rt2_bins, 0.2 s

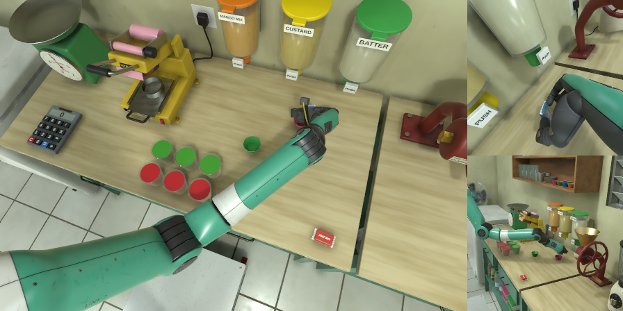R 749 -292 80, 57 53 -63, 49 -83 -25, 18, tips 24 31 133, 26 82 135, 9 55 82. Camera 251 -293 827, 34 21 -92, 34 -94 -9

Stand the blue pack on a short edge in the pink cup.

0 129 128 121 127 128 127 221 128 128 128 128 128 128 128 128 128
